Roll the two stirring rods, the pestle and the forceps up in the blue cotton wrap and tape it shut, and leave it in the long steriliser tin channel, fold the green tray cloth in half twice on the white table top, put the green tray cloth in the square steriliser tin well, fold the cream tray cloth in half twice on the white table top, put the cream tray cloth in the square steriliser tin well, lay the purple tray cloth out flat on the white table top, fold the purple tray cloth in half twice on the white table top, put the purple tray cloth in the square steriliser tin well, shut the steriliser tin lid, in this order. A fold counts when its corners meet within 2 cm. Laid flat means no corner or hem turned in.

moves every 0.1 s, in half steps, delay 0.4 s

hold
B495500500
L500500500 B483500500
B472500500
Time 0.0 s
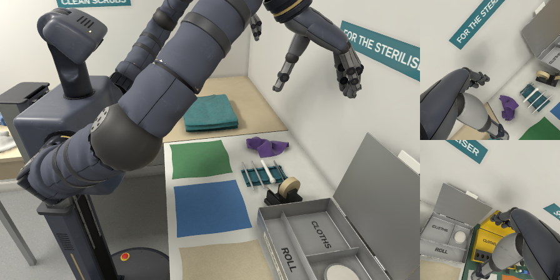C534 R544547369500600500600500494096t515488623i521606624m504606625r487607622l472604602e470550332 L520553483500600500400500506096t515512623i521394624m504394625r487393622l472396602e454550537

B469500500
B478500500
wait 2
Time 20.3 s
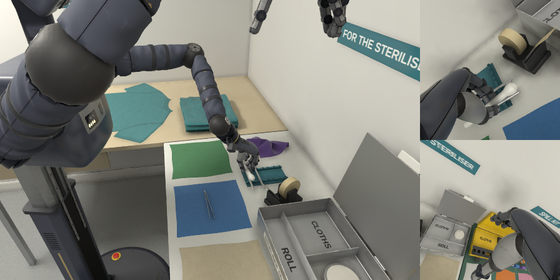C534 R531522369500600500600500494096t515488623i521606624m504606625r487607622l472604602e458525333 L529668455501600500402501482009t516467625i521442626m504443626r488445622l472448610e480579517

L423516438
L425516435
L429518439e512532436
L436522446
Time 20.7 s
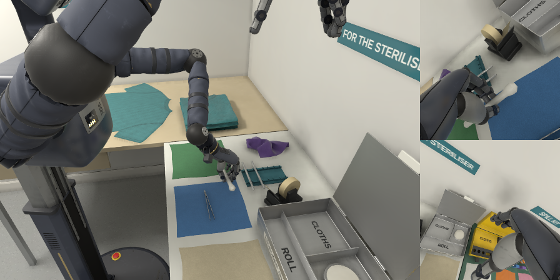C534 R531523369500600500600500494096t515488623i521606624m504606625r487607622l472604602e458525333 L511670443500600500402500483009t516467625i521442626m504443626r488445622l472448610e482583511

L447526455
L469532473
L489536489
L496534498
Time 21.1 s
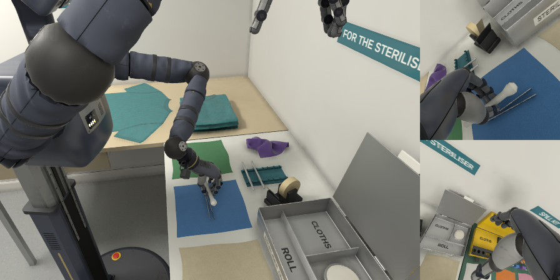C534 R531522369500600500600500494096t515488623i521606624m504606625r487607622l472604602e458525333 L495674429500600500402500483009t516467625i521442626m504443626r488445622l472448610e485591498

L500526500
L500514500t498488496e500502496
L500504500
hold
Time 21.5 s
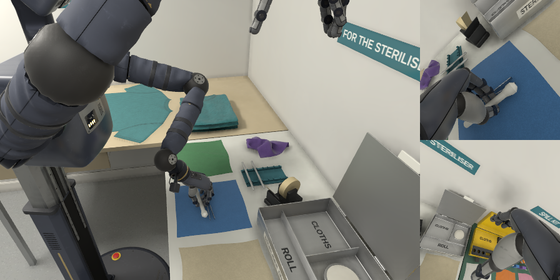C534 R531522369500600500600500494096t515488623i521606624m504606625r487607622l472604602e458525333 L489681424500600500402500482009t516467625i521442626m504443626r488445622l472448610e484598490

hold
hold
hold
Lt499491497i500506498m500502499
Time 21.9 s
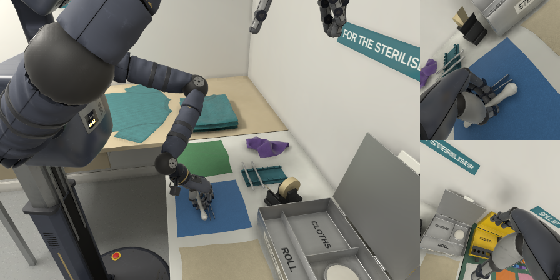C534 R531522369500600500600500494096t515488623i521606624m504606625r487607622l472604602e458525333 L489684424500600500402500483009t515467625i521442626m504443626r488445622l472448610e483600489

Lt500497499i500502499m500501499r500501500
Lt500501500i500499500m500499500r500499500l500499500
Lt500502500i500497500m500498500r500498500l500497500
Lt500503500i500496500m500496500r500496500l500496500
Lt500504500i500496500m500495500r500495500l500495500
Lt500502500i500496500m500494500r500493500l500490500
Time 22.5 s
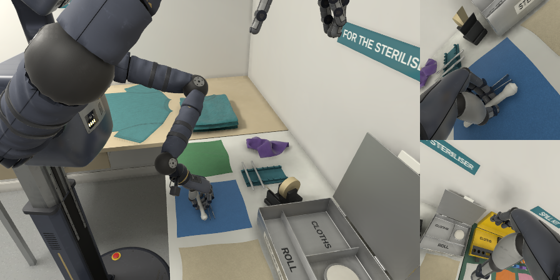C534 R531523369500600500600500494096t515488623i521606624m504606625r487607622l472604602e458525333 L489684424500600500402500483010t515468625i521442626m504443626r488445622l472448610e483600489

Lm500496500
Lt500499500m500498500l500493500
Ll500496500
hold
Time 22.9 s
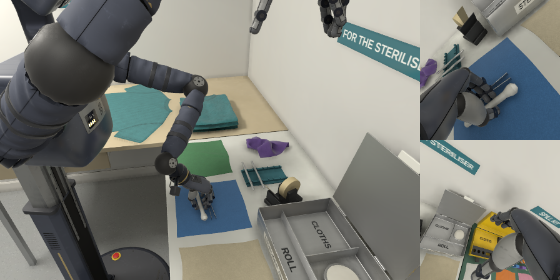C534 R531522369500600500600500494096t515488623i521606624m504606625r487607622l472604602e458525333 L489684424500600500402500483017t516471625i521438626m504439626r488441622l472444610e483600489

hold
L500486500t499502500i500498500m500498500r500497500l500498500
L500470500
L502454504
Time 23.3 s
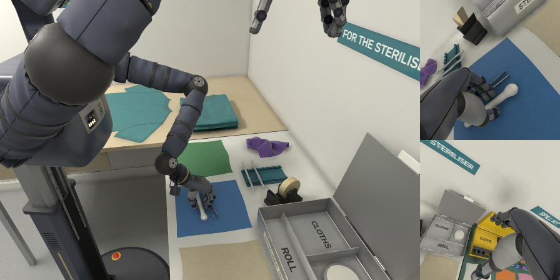C534 R531522369500600500600500494096t515488623i521606624m504606625r487607622l472604602e458525333 L489684424500600500402500483020t516471625i521436626m504436626r488436622l472434610e483600489

L509446509e510462517
L535454525e507456533
L557472542e499462550
L570486555e494464559
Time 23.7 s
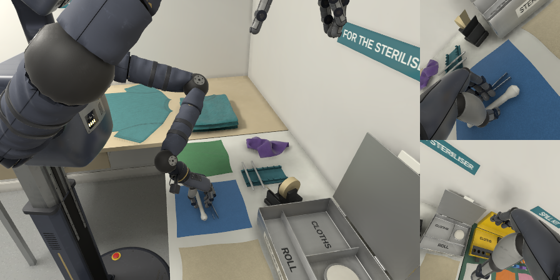C534 R531523369500600500600500494096t515488623i521606624m504606625r487607622l472604602e458525333 L489681424500600500402500483023t515472625i521434626m504434626r488434622l472432610e484598490

L576494558e490470557
L578498558e487476554
L576496558e487476548
L576496558e486478544
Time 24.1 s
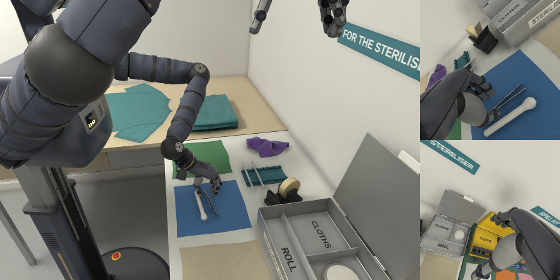C534 R531522369500600500600500494096t515488623i521606624m504606625r487607622l472604602e458525333 L496671430500600500402500483024t515473625i521434626m504434626r488433622l472432610e485590497

L576496558e488480535
L576498558
L576498558
L576498558
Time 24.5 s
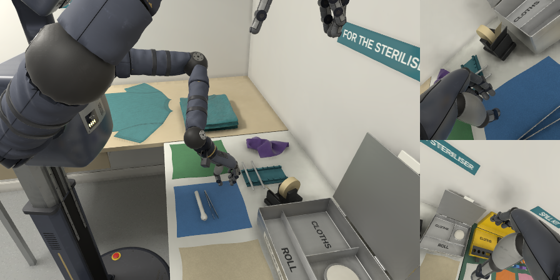C534 R531522370500600500600500494096t515488623i521606624m504606625r487607622l472604602e458525333 L513670442500600500402500483024t515473625i521434626m504434626r488433622l472432610e483584509

L574500557e495494511
L559516546e500502500
L541532532
L522544516
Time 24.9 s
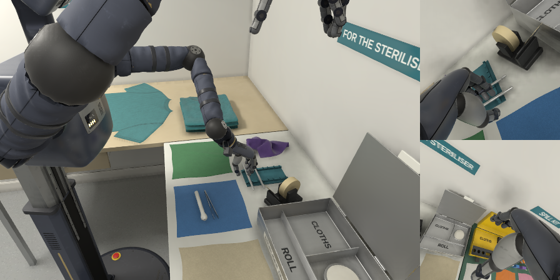C534 R531523369500600500600500494096t515488623i521606624m504606625r487607622l472604602e458525333 L530670455500600500402500483024t515473625i521434626m504434626r488433622l472432610e480581516

L507544505
L500538500
L498528500
L498516498
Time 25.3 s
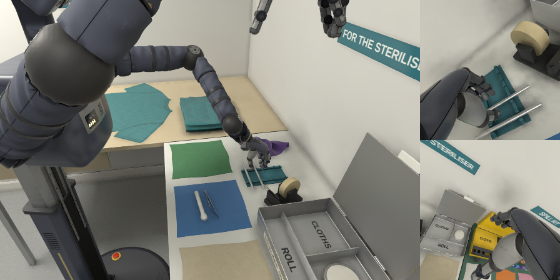C534 R531523369500600500600500494096t515488623i521606624m504606625r487607622l472604602e458525333 L544673465500600500402500483024t515473625i521434626m504434626r488433622l472432610e480582517

hold
L500500500
hold
Lt500494500i500506500m500505500r500505500l500505500
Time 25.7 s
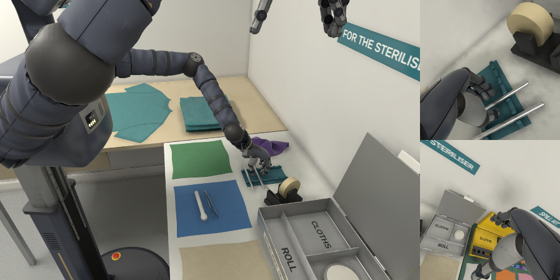C534 R531522369500600500600500494096t515488623i521606624m504606625r487607622l472604602e458525333 L545682466500600500402500483024t515473625i521434626m504434626r488433622l472432610e480588515

Lt500493500m500506500r500506500l500506500
Li500507500m500506500r500506500l500506500
Lt500494500i500507500m500506500r500506500l501506500
Lt500495500i500507500m500506500r500506500l501506500
Lt500495500i500507500m500506500r500506500l500506500
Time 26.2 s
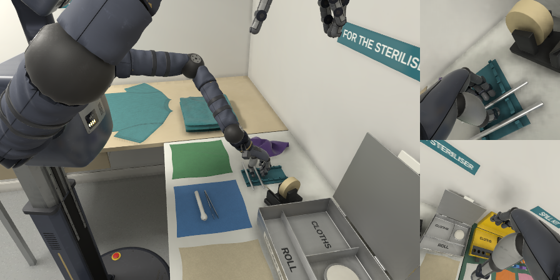C534 R531522369500600500600500494096t515488623i521606624m504606625r487607622l472604602e458525333 L545683466500600500402500483019t515470625i521436626m504436626r488435622l472434610e480588514

Lt500499499i500503499m500506499r500506499l500506499
Lt500495498i500504498m500501499r500507499l500506499
Lt501489496i500505497m500501498
Lt501484495i500506498r500501499
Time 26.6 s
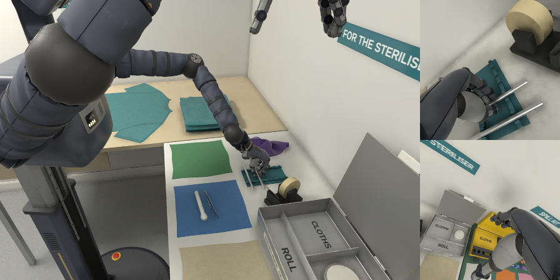C534 R531522369500600500600500494096t515488623i521606624m504606625r487607622l472604602e458525333 L545683466500600500402500483006t515464625i521444626m504443626r488443622l473442610e480588514

Li499507498m501502499r500502499
hold
Lt501487496i499508497
Lr501503499
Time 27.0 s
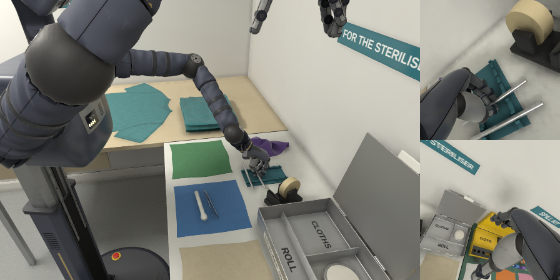C534 R531523369500600500600500494096t515488623i521606624m504606625r487607622l472604602e458525333 L545683466500600500402500483004t515464625i521445626m504445625r487447622l472448609e480588515

hold
L500498500
L500486500
L500470500e501476508
L498456498e501468510
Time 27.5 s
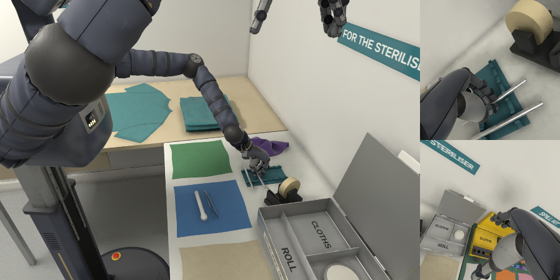C534 R531523369500600500600500494096t515488623i521606624m504606625r487607622l472604602e458525333 L545683466500600500402500483003t515463625i521445626m505445625r487447622l472449609e480588514

L494450497e497466514
L472454487500502500500
L447464473
L428480463500502500500
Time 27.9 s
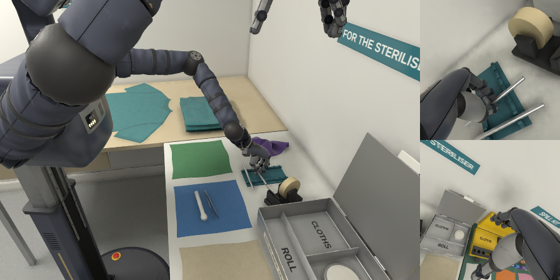C534 R532523369500600500600500494096t515488623i521606624m504606625r487607622l472604602e458525333 L545678466500600500401500483003t515463625i521445626m505445625r488448622l472449609e480586515

L419494456e500500500
L415502453500504502500e505504489
L414504451e507506487
L414506449500504502500e510516477
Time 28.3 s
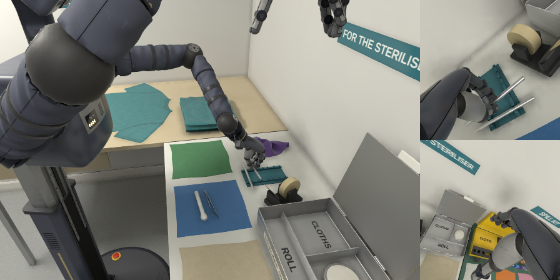C534 R531523369500600500600500494096t515488623i521606624m504606625r487607622l472604602e458525333 L537669462500600500401500484003t515463625i521445626m505445625r488448622l472449609e479580519

L416506448500504500500e511520473
L418508446500504500500e514522462
L420510444500504502500
L421512440500504502500
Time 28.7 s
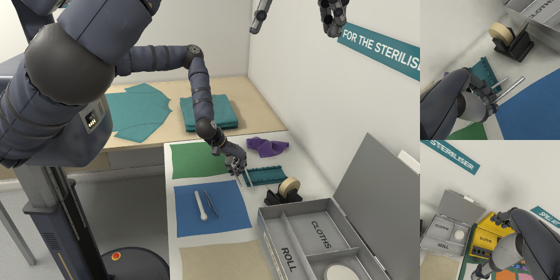C534 R531523369500600500600500494096t515488623i521606624m504606625r487607622l472604602e458525333 L518670451500600500401500486003t515463625i521445626m505445625r488448622l472449609e479581518

L423512440500506500500
L426512441500506500500e512534436
L432514445500504500500e509534435
L450524459e501538450
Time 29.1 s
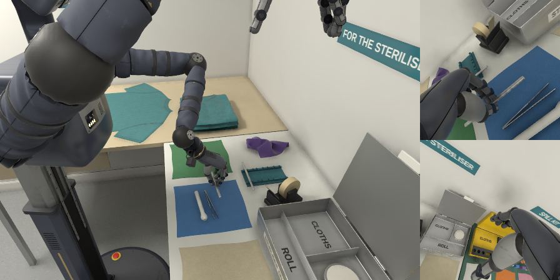C534 R531522370500600500600500494096t515488623i521606624m504606625r487607622l472604602e458525333 L499672439500600500401500489003t515463625i521445626m505445625r488448622l472449609e482586510

L469534475500502502500e497532466
L487534491
L496528498
L500516500
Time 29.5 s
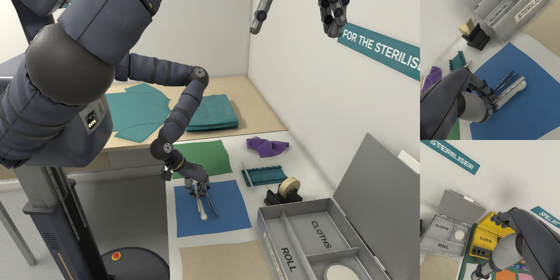C534 R531523369500600500600500494096t515488623i521606624m504606625r487607622l472604602e458525333 L484675427500600500400500493003t515463625i521445626m505445625r488448622l472449609e484594497

hold
Lr500503499
hold
hold
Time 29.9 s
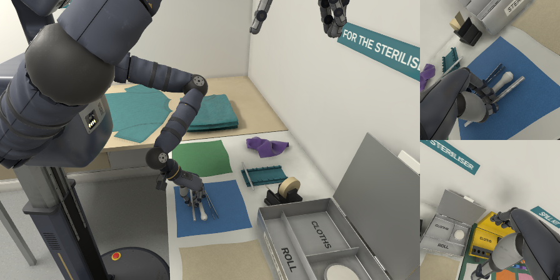C534 R531523369500600500600500494096t515488623i521606624m504606625r487607622l472604602e458525333 L481682425499600500400499493003t515463625i521445626m505445625r488448622l472449609e483600492

L500502500
L498504500500498498500
L498506500500496498500
L498506500500494500500
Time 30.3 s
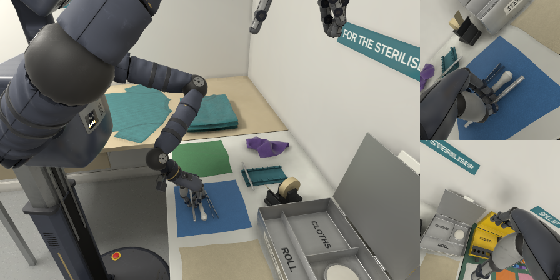C534 R531522369500600500600500494096t515488623i521606624m504606625r487607622l472604602e458525333 L481682425499600500400499493003t515463625i521445626m505445625r487449622l472449609e483601492

L498506498
L498506498500498500500
L498506500500498500500
Lm499500500r501502499
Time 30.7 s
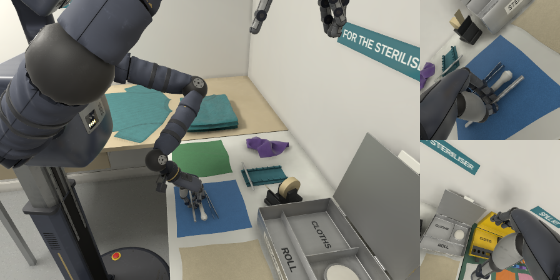C534 R531522369500600500600500494096t515488623i521606624m504606625r487607622l472604602e458525333 L481683425500600500400500491003t515463625i521445626m505445625r487449622l472449609e483602491

hold
hold
hold
hold
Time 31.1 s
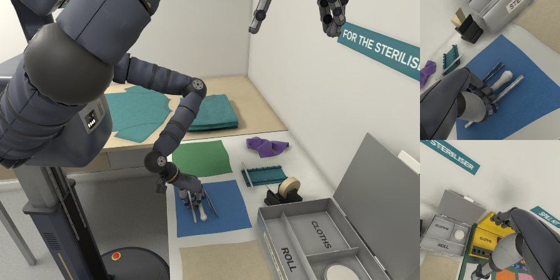C534 R531522369500600500600500494096t515488623i521606624m504606625r487607622l472604602e458525333 L481683425501600500401501489003t515463625i521445626m505445625r487449621l472449609e482603491

L500506502t500490497i500507498r500501499
Lt500496499i500503499r500501500
Lt500501500i500499500m500499500r500499500l500499500
Lt500502500i500498500m500497500r500498500l500498500
Lt500503500i500497500m500495501r500496500l500496500
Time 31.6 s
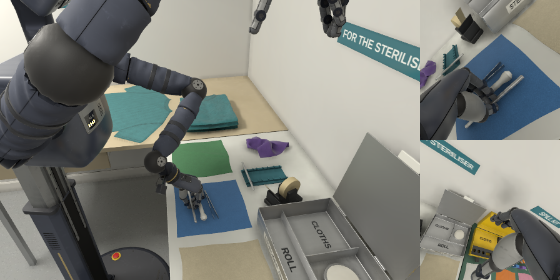C534 R531522369500600500600500494096t515488623i521606624m504606625r487607622l472604602e458525333 L481683425501600500401501489003t515463625i521445626m504445625r488449621l472449609e482603490

Lt500503500i500496500m500494501r500495500l500495500
Lt500503500m500494501
Lm500494501
Lm500494502
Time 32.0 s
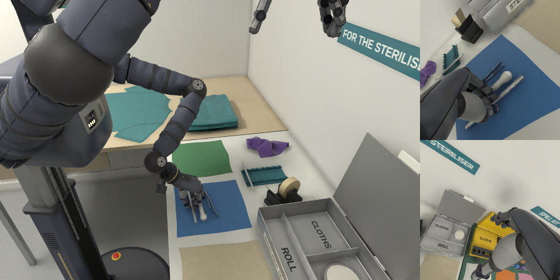C534 R531522369500600500600500494096t515488623i521606624m504606625r487607622l472604602e458525333 L481683425501600500401501489006t515466625i521443626m504446624r488449621l472448609e482603490

Lm499494502
hold
Lm499494503
hold
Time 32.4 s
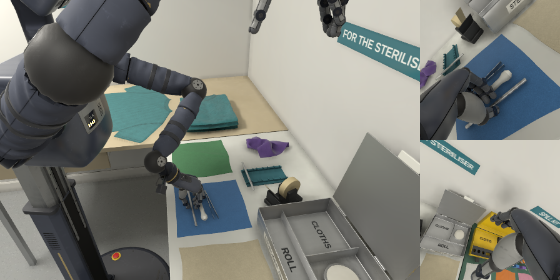C534 R531522369500600500600500494096t515488623i521606624m504606625r487607622l472604602e458525333 L481683425501600500401501489012t515468625i521439626m504442624r488444621l472443609e482603490

hold
hold
Lm500497501
L500498502t500501500i500497500m501495501r500494500l500493500
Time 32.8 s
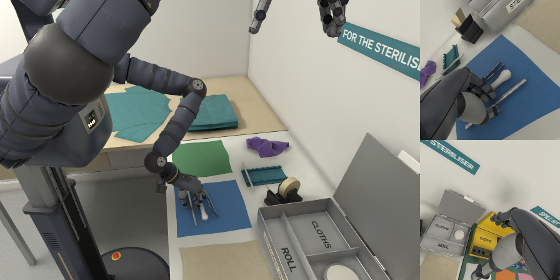C534 R531522369500600500600500494096t515488623i521606624m504606625r487607622l472604602e458525333 L481683425501600500401501489014t515469625i521439626m503440624r488444621l472443609e482603490

L500484502i500498499
L504466504l500494500e509474507
L509446507t500500499m500502499r500498501e511460513
L524446520m500504499
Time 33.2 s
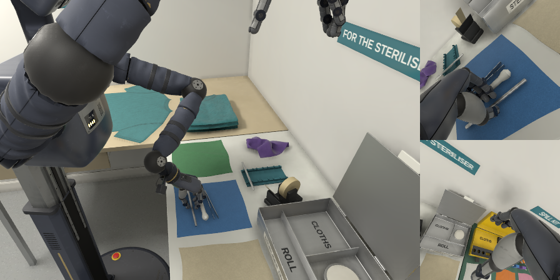C534 R531522369500600500600500494096t515488623i521606624m504606625r487607622l472604602e458525333 L481683425501600500401501489015t515469625i521439626m503438625r488444621l472443609e482603490

L552466539500498502500l500499500
L574486555
L583494562500498500500e491460565
L585496562500496500500e490460557
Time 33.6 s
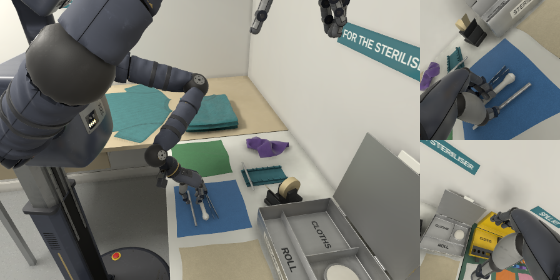C534 R532522369500600500600500494096t515488623i521606624m504606625r487607622l472604602e458525333 L482676426501600500401501489019t515469625i521437625m504434626r488438621l472436609e484598492

L583496560e485472552
L581496560500498500500e483478548
L581496560500498498500e484478542
L583498562500496498500e487480531
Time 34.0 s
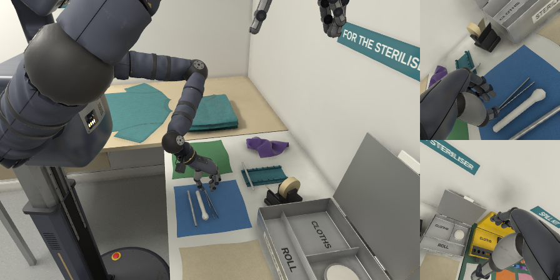C534 R531522369500600500600500494096t515488623i521606624m504606625r487607622l472604602e458525333 L496671436500600500401500488017t515469624i521437625m504438625r488438622l472435609e483589505

L583498562e487482529
L576502556500498500500e490488521
L565516548500498500500e495502509
L546532533e498514500
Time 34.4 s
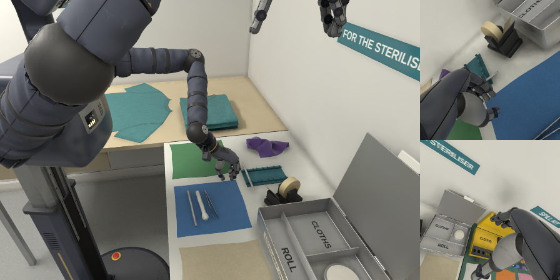C534 R531522369500600500600500494096t515488623i521606624m504606625r487607622l472604602e458525333 L515670449500600500401500486017t515469624i521437625m504438625r488438622l472435609e480583516

L522544518500498498500e499526494
L507544505e503528488
L500538500
L500526498
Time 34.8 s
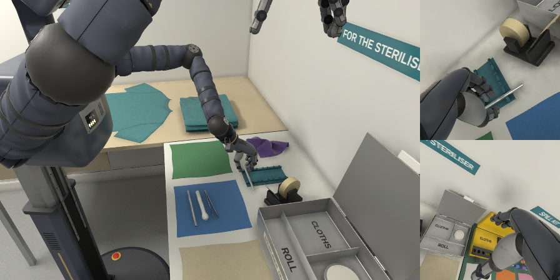C534 R531522369500600500600500494096t515488623i521606624m504606625r487607622l472604602e458525333 L532672461499600500401499484017t515469624i521437625m504438625r488438622l472435609e478581520

L498512498
L500502500
hold
hold
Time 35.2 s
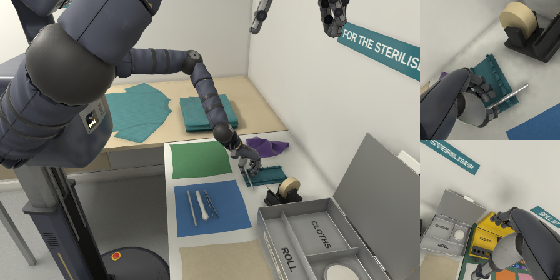C534 R531523369500600500600500494096t515488623i521606624m504606625r487607622l472604602e458525333 L535681464500600500401500483017t515469624i521437625m504438625r488438622l472435609e478587518

Lt500497500i500504500m500505500r500506500l500504500
hold
Li500505500m500505500r500506500l500504500
Lt500497501i500505500m500505500r500506499l500504500
Li500505500m500505500r500506500l500504500
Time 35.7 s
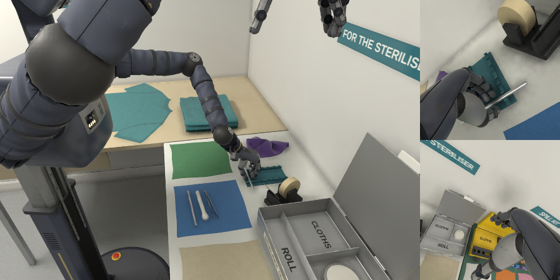C534 R531522369500600500600500494096t515488623i521606624m504606625r487607622l472604602e458525333 L535683464500600500401500483017t515469624i521437625m504438625r488438622l472435609e478588518

Lt499496500i500505500m500505500l500504500
Lt500501500i500505500m500501500r500500499l501504500
Lt500494498i500502499m500501499r500502499l501506500
Lt501489497i500503498m500502498
